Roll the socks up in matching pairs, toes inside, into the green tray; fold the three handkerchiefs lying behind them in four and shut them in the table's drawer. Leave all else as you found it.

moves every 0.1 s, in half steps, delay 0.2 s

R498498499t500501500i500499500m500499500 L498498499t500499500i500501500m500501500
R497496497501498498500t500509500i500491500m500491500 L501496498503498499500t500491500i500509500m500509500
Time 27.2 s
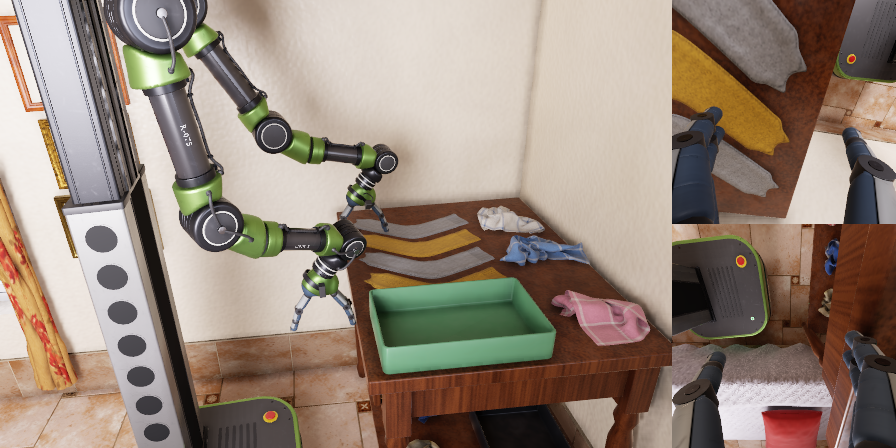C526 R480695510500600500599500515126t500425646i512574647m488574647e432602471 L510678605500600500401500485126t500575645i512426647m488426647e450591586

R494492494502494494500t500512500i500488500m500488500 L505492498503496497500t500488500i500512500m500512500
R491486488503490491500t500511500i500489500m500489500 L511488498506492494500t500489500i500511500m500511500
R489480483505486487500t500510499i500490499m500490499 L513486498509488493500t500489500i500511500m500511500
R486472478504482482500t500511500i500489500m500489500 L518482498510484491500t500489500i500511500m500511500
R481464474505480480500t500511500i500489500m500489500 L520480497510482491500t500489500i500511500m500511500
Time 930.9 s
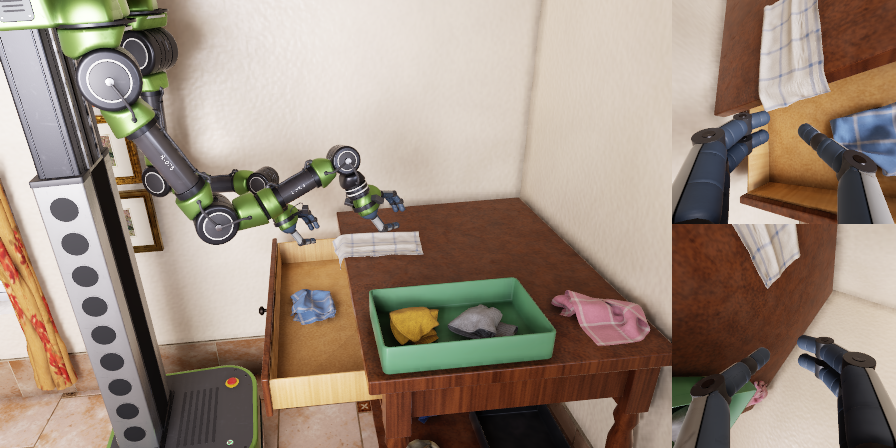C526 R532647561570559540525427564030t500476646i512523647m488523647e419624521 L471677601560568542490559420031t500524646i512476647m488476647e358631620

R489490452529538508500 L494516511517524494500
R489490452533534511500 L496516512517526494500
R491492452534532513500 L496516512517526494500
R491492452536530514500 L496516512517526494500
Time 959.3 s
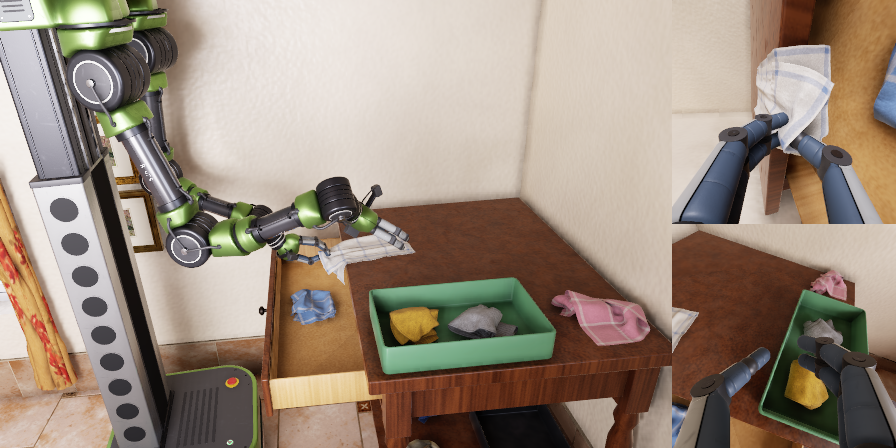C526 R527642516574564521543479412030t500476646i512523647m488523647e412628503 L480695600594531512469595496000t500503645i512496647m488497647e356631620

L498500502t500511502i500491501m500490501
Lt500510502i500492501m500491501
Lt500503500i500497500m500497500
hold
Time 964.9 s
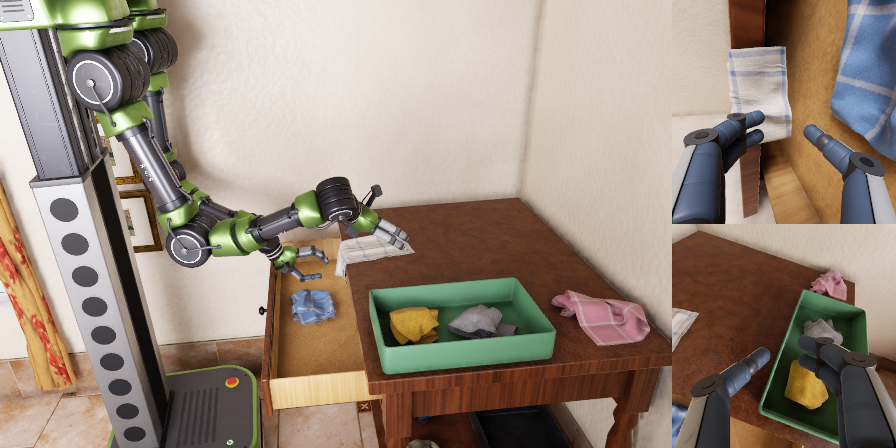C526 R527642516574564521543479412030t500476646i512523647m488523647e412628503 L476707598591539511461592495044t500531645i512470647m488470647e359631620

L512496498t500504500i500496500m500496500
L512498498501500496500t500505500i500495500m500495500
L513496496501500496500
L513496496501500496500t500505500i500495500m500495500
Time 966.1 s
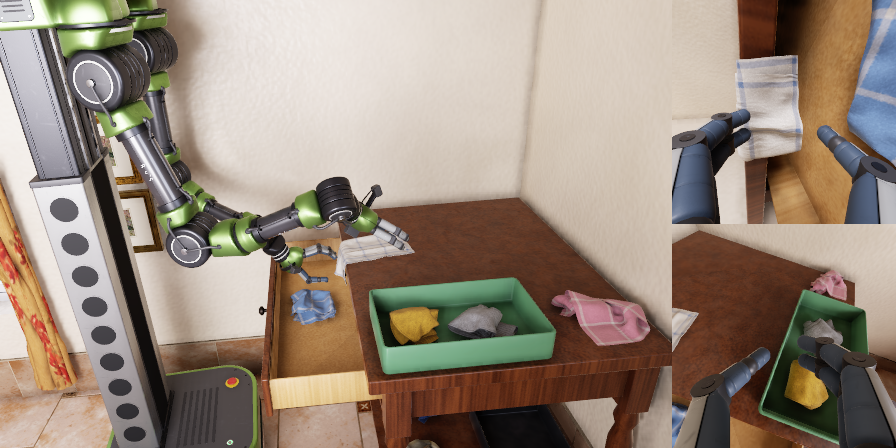C526 R527642516574564521543479412030t500476646i512523647m488523647e412628503 L482706596593534510466594496074t500546645i512455647m488455647e363632618

L513496496t500504500i500496500m500496500
L511496496t500505500i500494500m500494500
L511496496501500496500i500496500m500496500
L511498496501500496500t500505500i500494500m500494500
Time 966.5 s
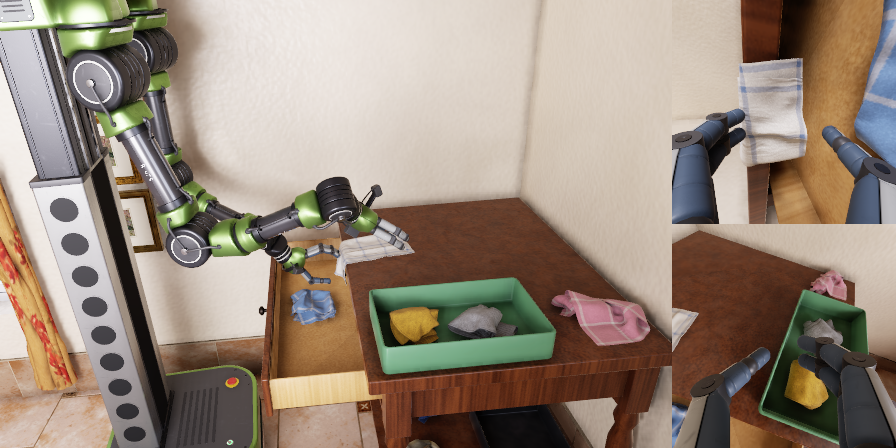C526 R527642516574564521543479412030t500476646i512523647m488523647e412628503 L484705596594532510468595496086t500552645i512449647m488449647e365632617

L511496496501500496500t500504500i500496500m500496500
L512496498
L514496500
L514498502
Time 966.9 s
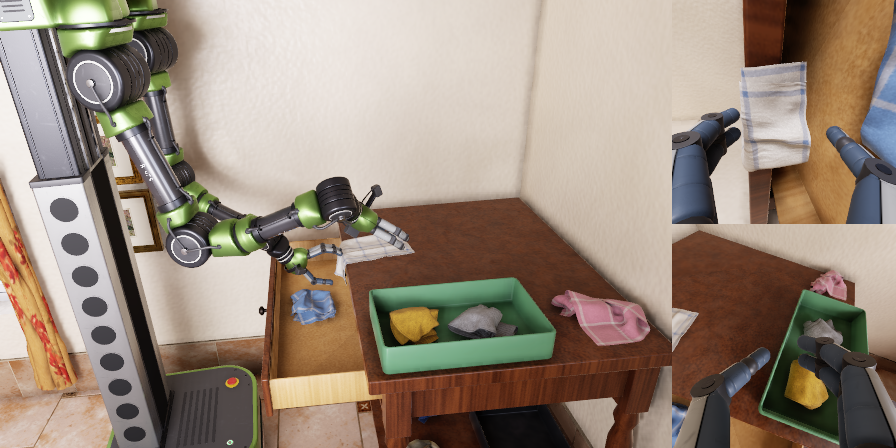C526 R527642516574564521543479412030t500476646i512523647m488523647e412628503 L486705595595530510470595497096t500557646i512444647m488444647e366632617

L516498502
L514500502
L514498500
L514498500
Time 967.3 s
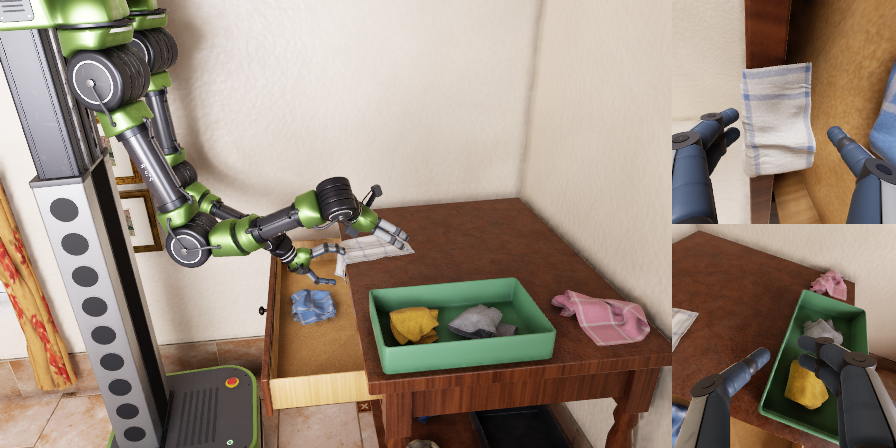C526 R527642516574564521543479412030t500476646i512523647m488523647e412628503 L489705595595530510470595497097t500558646i512443647m488443647e368632616

L514498500
L516498502
L514498502
L514498502
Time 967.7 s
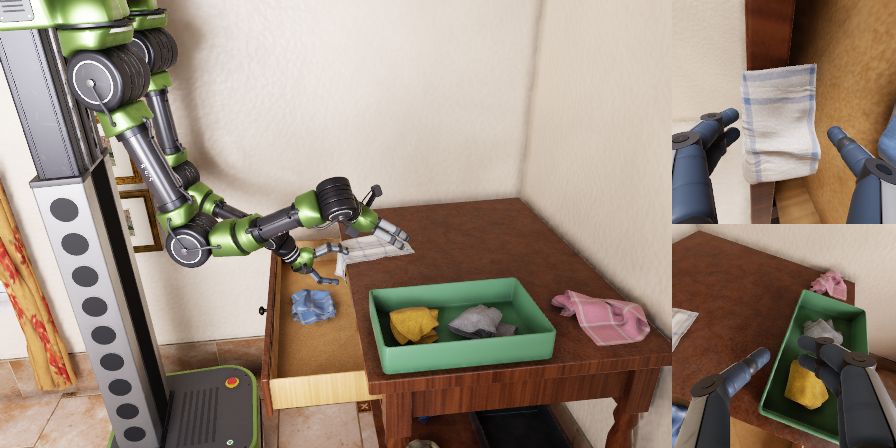C526 R527642516574564521543479412030t500476646i512523647m488523647e412628503 L491705595595530510470595497097t500558646i512443647m488443647e370632615

L514498502
L516498502
L516498500
L514498500
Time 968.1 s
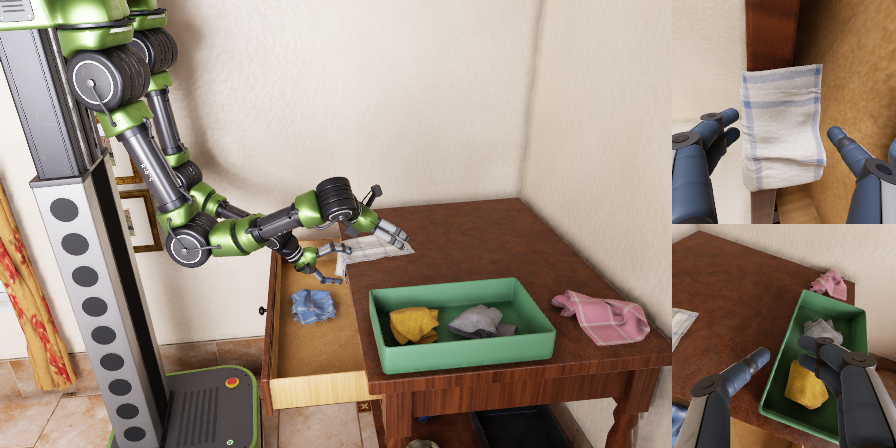C526 R527642516574564521543479412030t500476646i512523647m488523647e412628503 L494705595595530510470595497097t500558646i512443647m488443647e373632615

L514498500
L514498502
L514498502
L514498502
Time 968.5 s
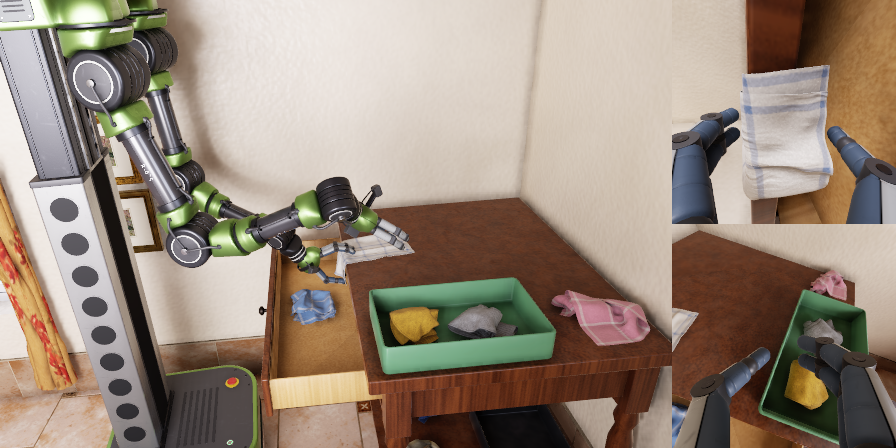C526 R527642516574564521543479412030t500476646i512523647m488523647e412628503 L496705595595530510470595497097t500558646i512443647m488443647e375632614

L514498500
L516498500
L516498500
L516498502
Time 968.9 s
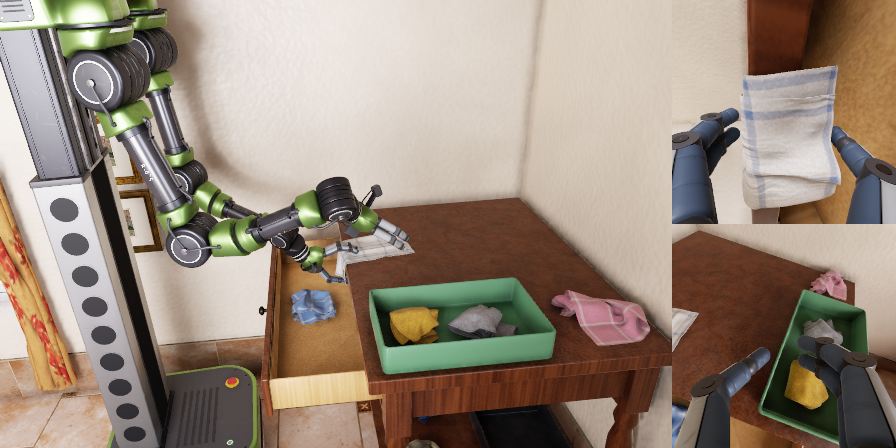C526 R527642516574564521543479412030t500476646i512523647m488523647e412628503 L499705595595530510470595497097t500558646i512443647m488443647e377631613

L514498502
L514498502
L512498502
hold
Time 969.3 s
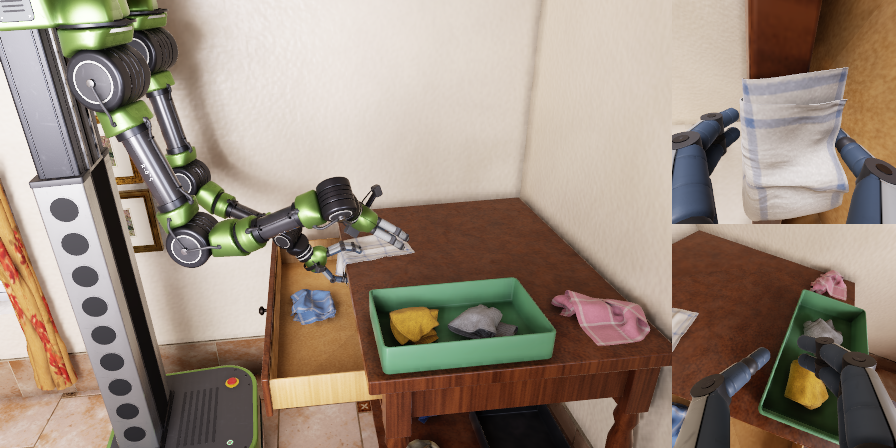C526 R527642516574564521543479412030t500476646i512523647m488523647e412628503 L501705596595530510470595497097t500558646i512443647m488443647e380631613

L504498501
hold
hold
hold
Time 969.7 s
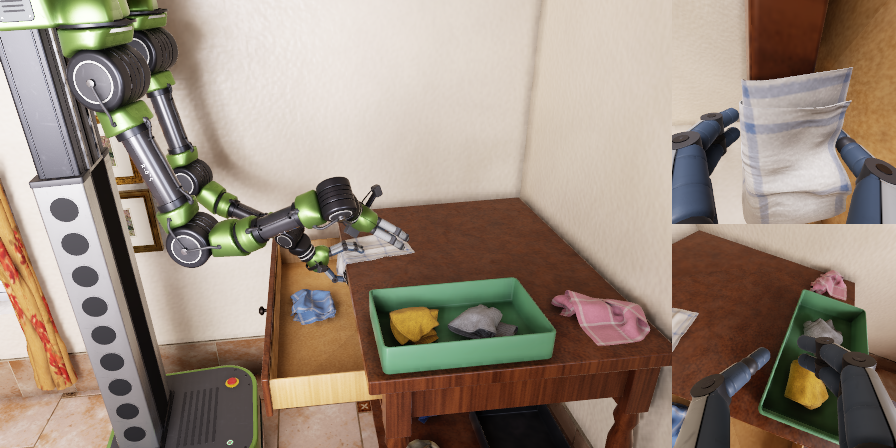C526 R527642516574564521543479412030t500476646i512523647m488523647e412628503 L503705596595530510470595497097t500558646i512443647m488443647e381631612

hold
L498494500500500498500
L498488500t500499500i500501500m500501500
L496486499t500496500i500502500m500502500
L494486501t500498500
L490490501t500493500i500505500m500505500
L488492500t500499500i500501500m500501500
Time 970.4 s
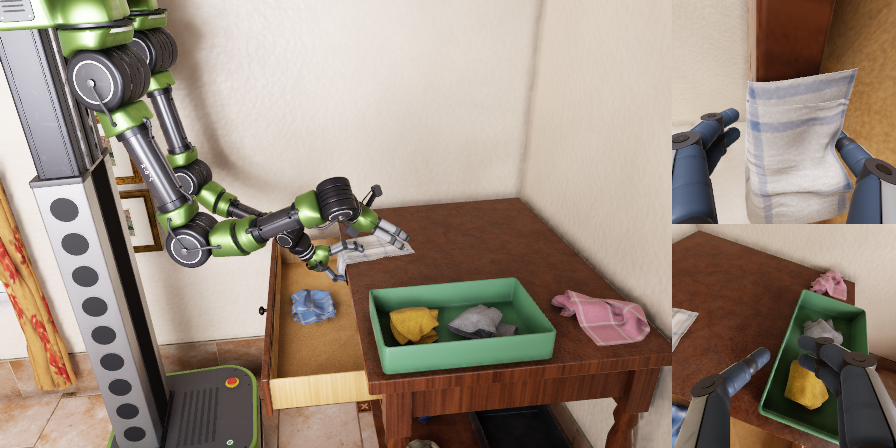C526 R527642516574564521543479412030t500476646i512523647m488523647e412628503 L503703596595529510471596497096t500557646i512444647m488444647e381631612

L484496500t500499500
L482498499i500501500m500501500
L482498499
L484498500t500499500i500501500m500501500
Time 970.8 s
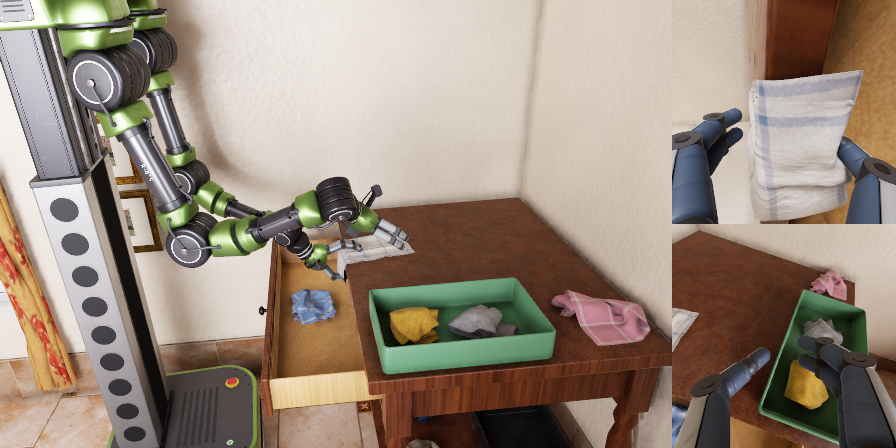C526 R527642516574564521543479412030t500476646i512523647m488523647e412628503 L501702596595529510471596497090t500553646i512446647m488446647e379631613

L484498500t500492500i500505500m500505500
L482498499t500498500i500501500m500501500
L482498499t500491500i500507500m500507500
L482498499t500501500i500502500m500502500
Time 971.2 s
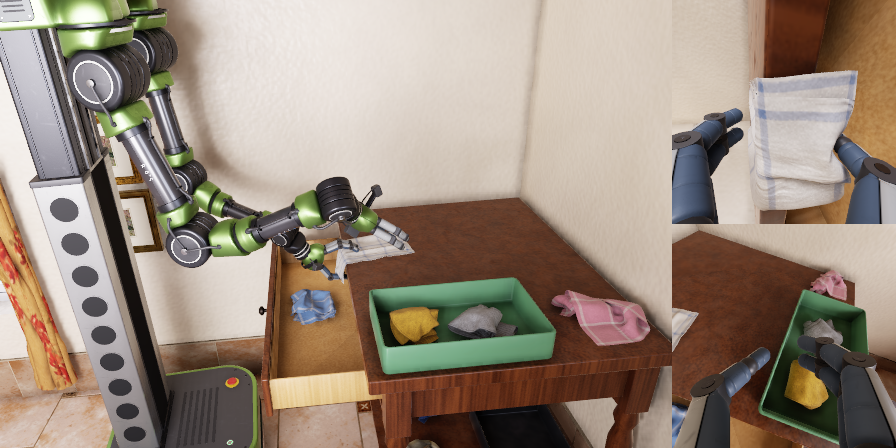C526 R527642516574564521543479412030t500476646i512523647m488523647e412628503 L499702595595529510471596497086t500551646i512448647m488448647e377631614

L482498499i500501500m500501500
L482498499t500502500i500501500m500501500
L482496499
L482496499
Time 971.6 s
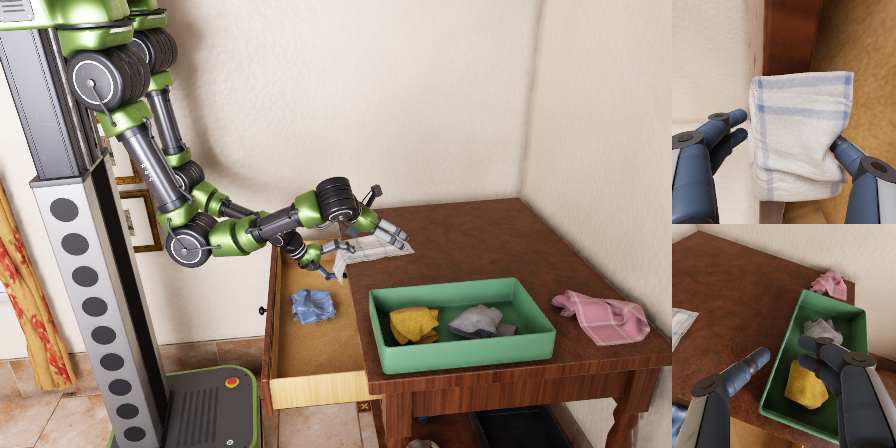C526 R527642516574564521543479412030t500476646i512523647m488523647e412628503 L496702595595529510471596497079t500548646i512452647m488452647e374632614

L484496500m500500499
L484494500t500493500i500505500m500505500
L484494500t500498500i500502500m500502500
L482494501t500491500i500507500m500507500
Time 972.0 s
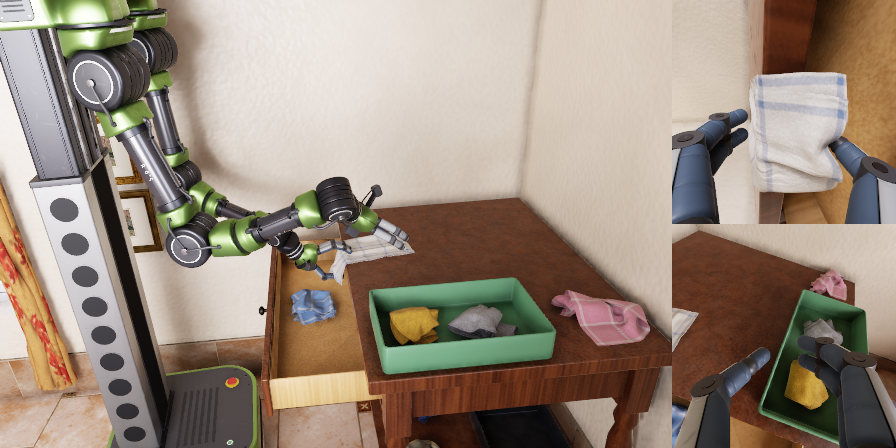C526 R527642516574564521543479412030t500476646i512523647m488523647e412628503 L494702595595529510471596497079t500549646i512453647m488453647e372632615

L482494501t500498500i500502500m500502500
L484492500t500490499i500508500m500508500
L484492500t500500499i500501500m500501500
L484492500t500501500i500501500m500501500
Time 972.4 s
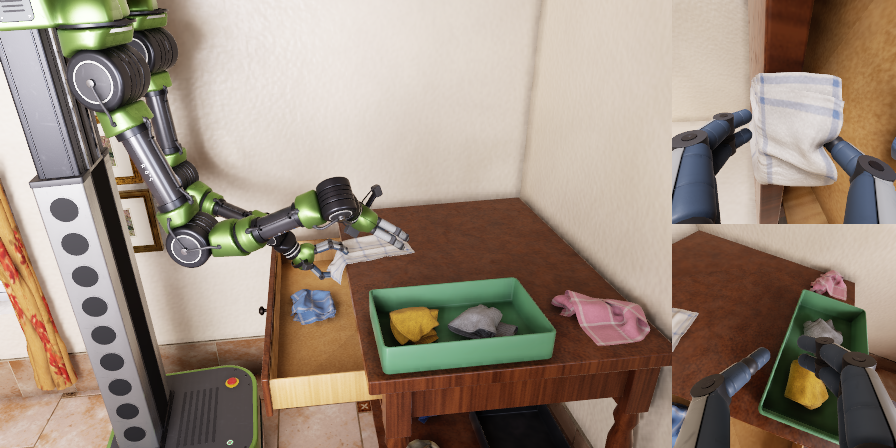C526 R527642516574564521543479412030t500476646i512523647m488523647e412628503 L491701595595529510471596497067t500542646i512458647m488458646e369632616

L484492500
L486492500
L488494498
hold
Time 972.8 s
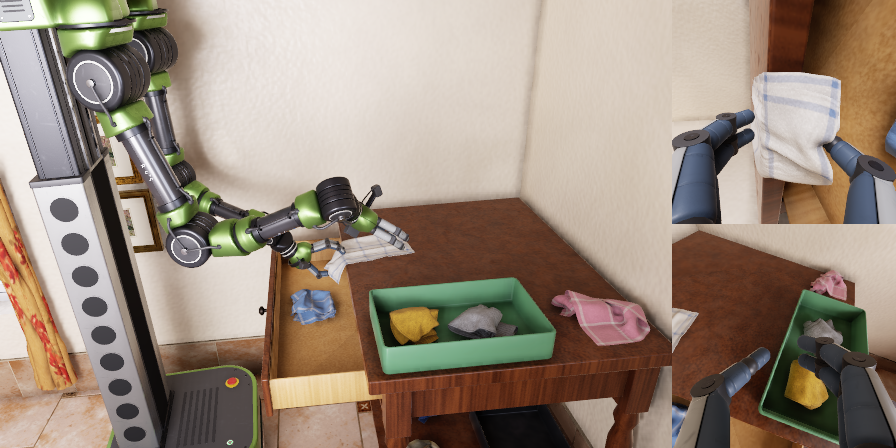C526 R527642516574564521543479412030t500476646i512523647m488523647e412628503 L489700595595529510471596497064t500541645i512460647m488460646e367632617

hold
hold
hold
hold
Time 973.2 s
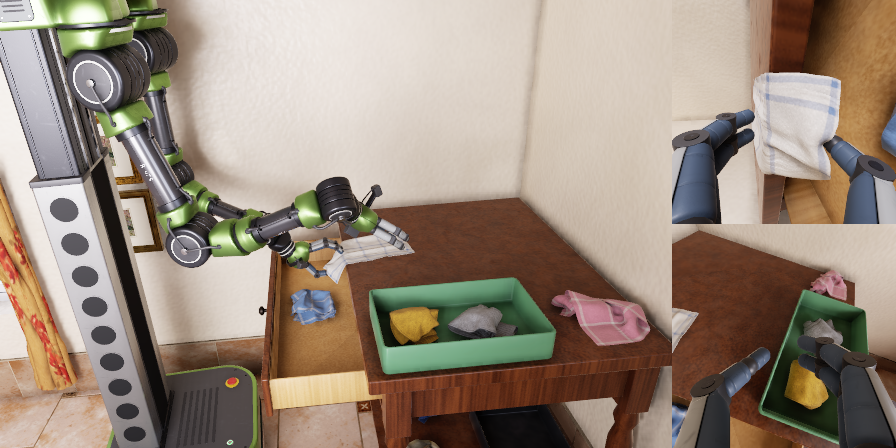C526 R527642516574564521543479412030t500476646i512523647m488523647e412628503 L488699595595529510471596497065t500542646i512460647m488460646e366632617

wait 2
L496498501t500497500i500502500m500502500
L492496501t500490499i500507499m500507499
L488492502t500496500i500503500m500503500
L486490502
L486490502t500501500i500501500m500500501
L488488500t500498500i500503500m500502500
L488490500t500495500m500504500
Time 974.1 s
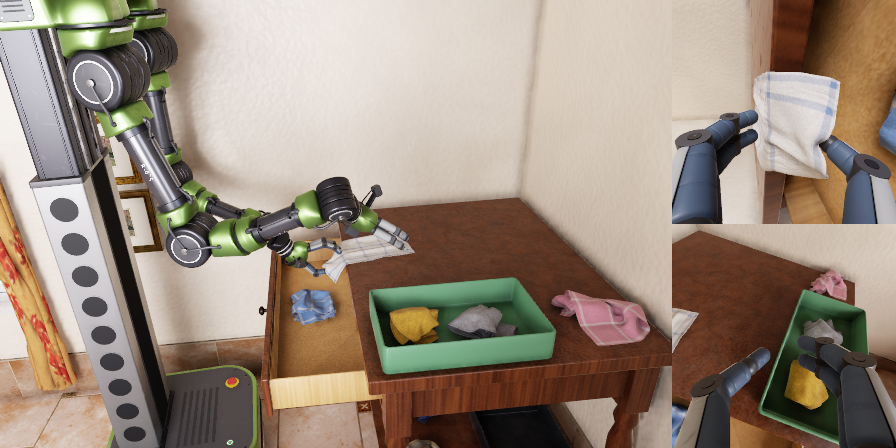C526 R527642516574564521543479412030t500476646i512523647m488523647e412628503 L487699595595529510471596497056t500536645i512464647m488464646e364632618

L486488500t500499500i500501500m500502500
L486488502t500495499i500504499m500504499
L488488502t500498500i500504500m500504500
L488486500t500491498i500506499m500507499
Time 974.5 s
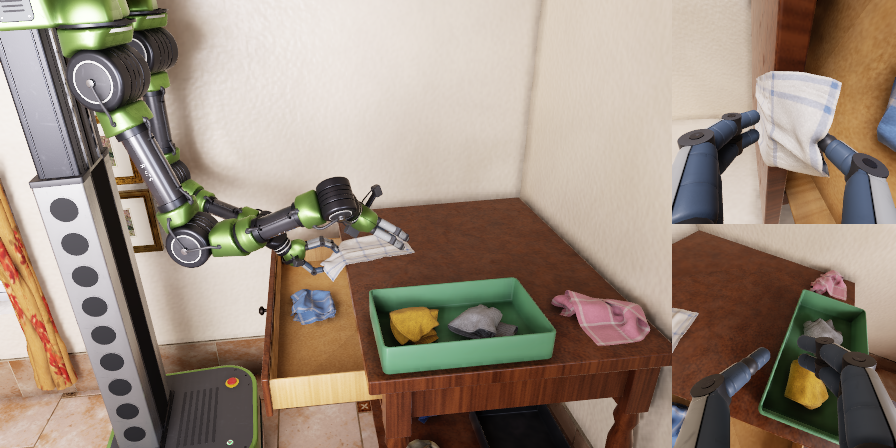C526 R527642516574564521543479412030t500476646i512523647m488523647e412628503 L485697595595529510471596497051t500534645i512466647m488466647e362632619

L490486501t500500501i500500501m500500501
L488486500t500496500i500503500m500503500
L490486502t500489498i500510499m500509499
L492484501t500497500i500505500m500505500
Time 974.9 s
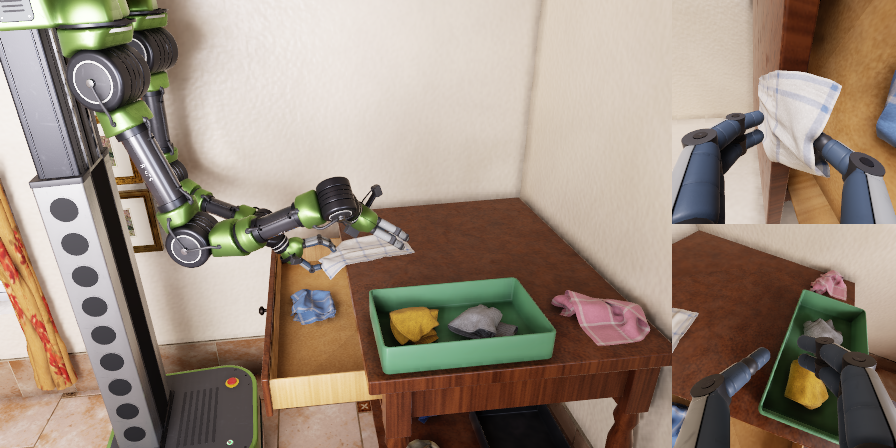C526 R527642516574564521543479412030t500476646i512523647m488523647e412628503 L483695595595529510471596497041t500528644i512470646m488471646e360632619

L494484501t500498501i500504501m500504501
L494486501t500497500i500503500m500503500
L496488501t500487496i500510497m500510497
L495490503t500499500i500502500m500502500
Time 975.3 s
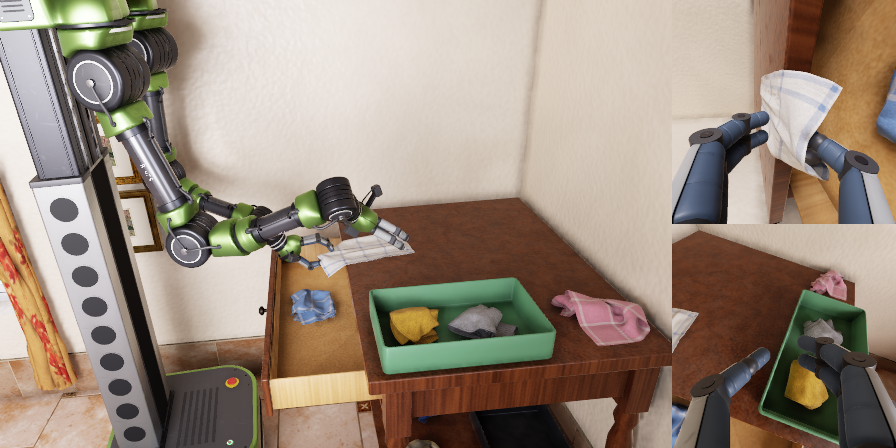C526 R527642516574564521543479412030t500476646i512523647m488523647e412628503 L482693595595529510471596497031t500524645i512475646m488476646e358631620

L497490504t500493498i500507498m500507498
L499490504t500504503i500499502m500499502
Lt500495499i500504499m500504499
Lt500504502i500498501m500498501
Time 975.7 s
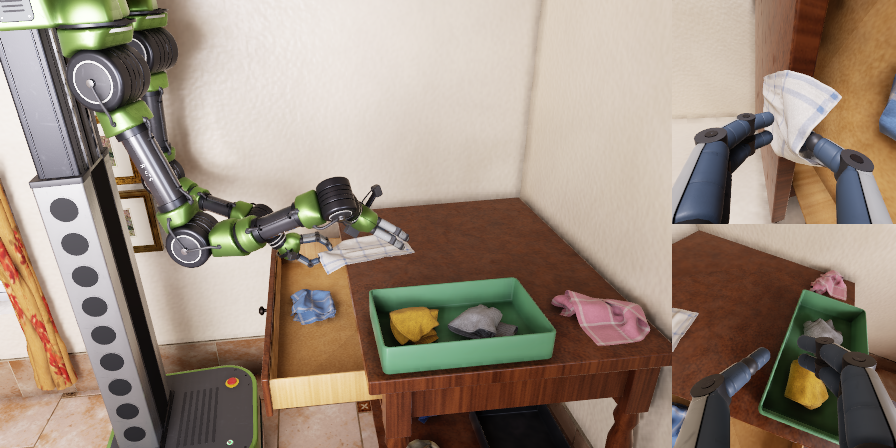C526 R527642516574564521543479412030t500476646i512523647m488523647e412628503 L482692595595529510471596497020t500518644i512481645m488481645e357631620

Li500499501m500499501
hold
hold
hold
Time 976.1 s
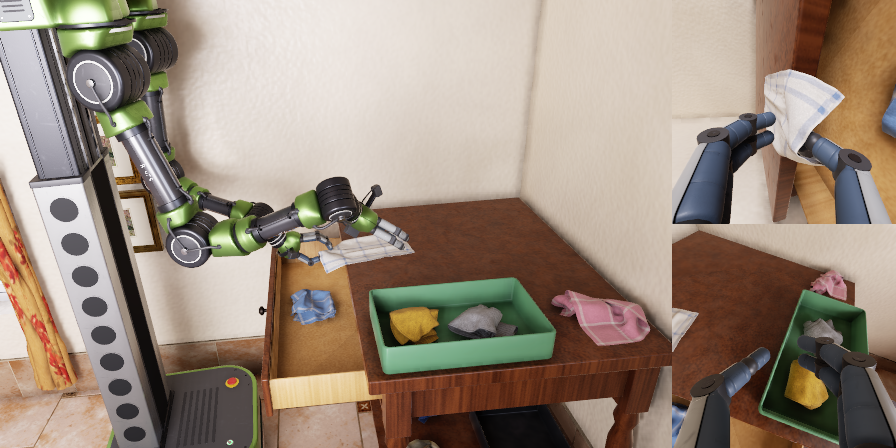C526 R527642516574564521543479412030t500476646i512523647m488523647e412628503 L482691596595529510471596497019t500518645i512482646m488482646e357631621

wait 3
L498500500t500498500i500502500m500502500
Lt500495499i500504499m500505499
L498502502t500497500i500503500m500504500
L496504501t500494498i500505498m500505498
L496504501t500486494i500512496m500511496
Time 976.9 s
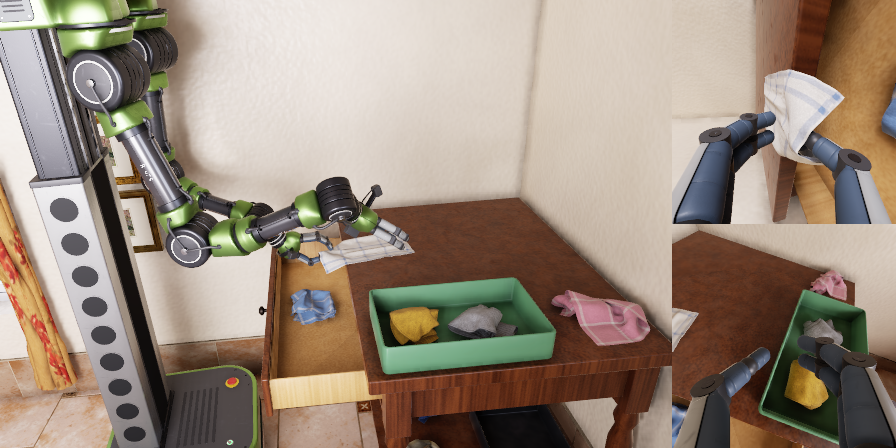C526 R527642516574564521543479412030t500476646i512523647m488523647e412628503 L482691596595529510471596497017t500517645i512483646m488484646e357631621

L496504499t500496500i500504500m500504500
L496506499t500500502
L496506499t500503503i500500502m500500502
Lt500499502i500502501m500503501
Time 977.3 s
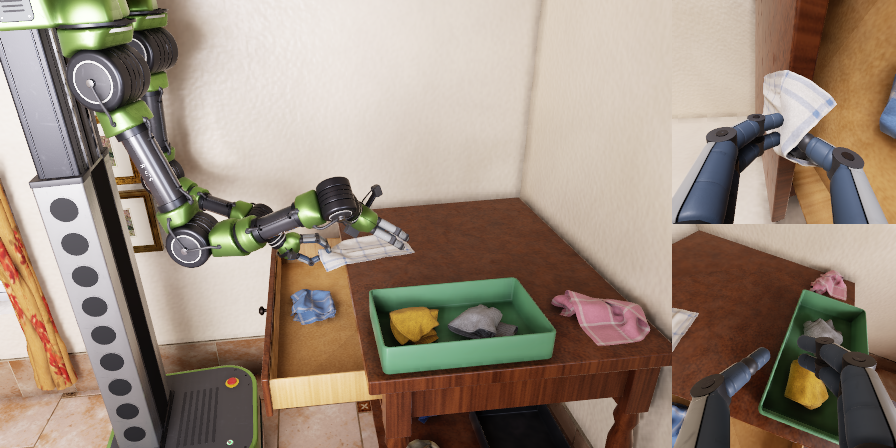C526 R527642516574564521543479412030t500476646i512523647m488523647e412628503 L481692596595529510471596497002t500509643i512490645m488491645e357631621

Lt500497501i500504501
Lt500496500i500504500m500504500
Lt500495500i500505500m500505500
Lt500495500i500505500m500505500
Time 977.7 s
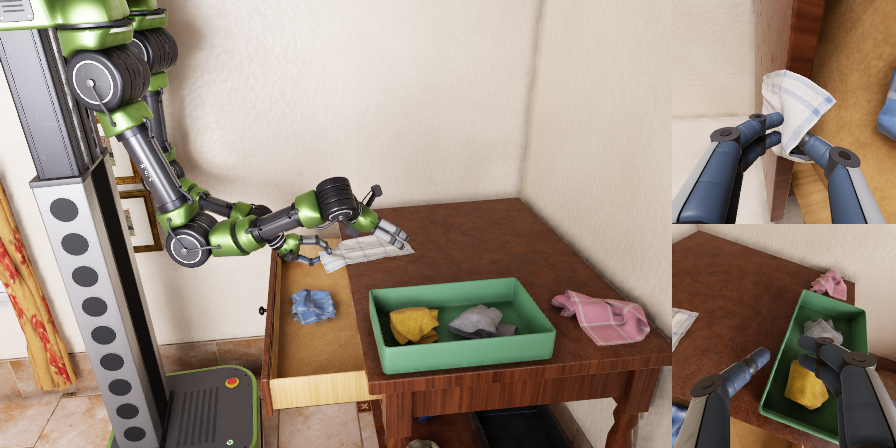C526 R527642516574564521543479412030t500476646i512523647m488523647e412628503 L481692596595529510471596497001t500510646i512492647m488492647e357631621

Lt500495500i500505500m500505500
Lt500495499
Lt500484492i500512494m500513494
Lt500473483i500522488m500522488
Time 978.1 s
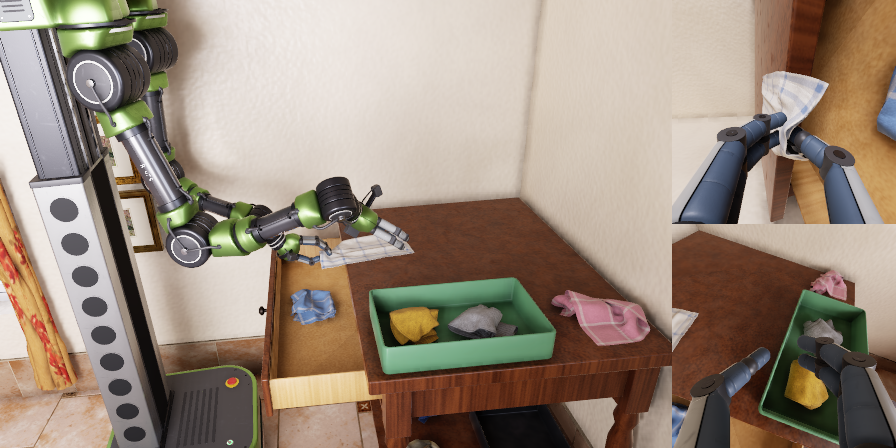C526 R527642516574564521543479412030t500476646i512523647m488523647e412628503 L481692596595529510471596497000t500507647i512494648m488494648e357631621

Lt500467477i500527484m500528484
hold
Lm500527484
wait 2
L498492502
L496484501500500502500
L496478501
